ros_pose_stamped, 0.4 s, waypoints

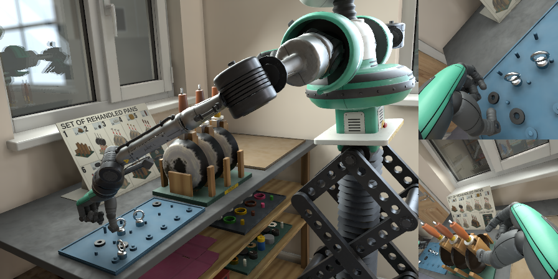R 389 -182 383, 1 88 -47, 100 -2 0, 21, tips 14 22 125, 15 72 126, 6 43 74, -10 40 66, -22 39 59. L 446 582 54, 1 0 -100, -98 20 -1, 22, tips 16 -21 106, 17 -73 108, 6 -44 74, -10 -40 66, -21 -39 60. Base. Camera -275 1145 490, 55 -80 -25, -83 -56 -6
right_pose: {position: {x: 0.3893, y: -0.1824, z: 0.3834}, orientation: {x: -0.611, y: -0.603, z: -0.366, w: 0.359}}
right_gripper: {position: 0.0209}
right_thumb: {thumb_x: 0.0143, thumb_y: 0.0216, thumb_z: 0.1249}
right_index: {index_x: 0.0155, index_y: 0.0718, index_z: 0.1259}
right_middle: {middle_x: 0.0062, middle_y: 0.0432, middle_z: 0.0737}
right_ring: {ring_x: -0.0098, ring_y: 0.0403, ring_z: 0.0657}
right_little: {little_x: -0.0215, little_y: 0.0388, little_z: 0.0592}
left_pose: {position: {x: 0.4460, y: 0.5821, z: 0.0544}, orientation: {x: -0.632, y: 0.775, z: -0.002, w: 0.002}}
left_gripper: {position: 0.0223}
left_thumb: {thumb_x: 0.0164, thumb_y: -0.0208, thumb_z: 0.1064}
left_index: {index_x: 0.0165, index_y: -0.0726, index_z: 0.1078}
left_middle: {middle_x: 0.0063, middle_y: -0.0436, middle_z: 0.0740}
left_ring: {ring_x: -0.0099, ring_y: -0.0404, ring_z: 0.0661}
left_little: {little_x: -0.0213, little_y: -0.0392, little_z: 0.0598}
base: {forward: 0.0000, left: 0.0000, turn_left: 0.000}

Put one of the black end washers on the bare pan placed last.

right_pose: {position: {x: 0.3894, y: -0.1826, z: 0.3833}, orientation: {x: -0.611, y: -0.603, z: -0.366, w: 0.359}}
right_thumb: {thumb_x: 0.0145, thumb_y: 0.0218, thumb_z: 0.1249}
right_index: {index_x: 0.0154, index_y: 0.0716, index_z: 0.1258}
right_middle: {middle_x: 0.0061, middle_y: 0.0433, middle_z: 0.0739}
right_ring: {ring_x: -0.0099, ring_y: 0.0400, ring_z: 0.0655}
right_little: {little_x: -0.0214, little_y: 0.0396, little_z: 0.0590}
left_pose: {position: {x: 0.4683, y: 0.5903, z: 0.0046}, orientation: {x: -0.633, y: 0.774, z: 0.005, w: 0.003}}
left_gripper: {position: 0.0225}
left_thumb: {thumb_x: 0.0168, thumb_y: -0.0207, thumb_z: 0.1067}
left_index: {index_x: 0.0166, index_y: -0.0729, index_z: 0.1079}
left_middle: {middle_x: 0.0063, middle_y: -0.0436, middle_z: 0.0741}
left_ring: {ring_x: -0.0099, ring_y: -0.0404, ring_z: 0.0664}
left_little: {little_x: -0.0211, little_y: -0.0392, little_z: 0.0600}
base: {forward: 0.0000, left: -0.0002, turn_left: 0.000}
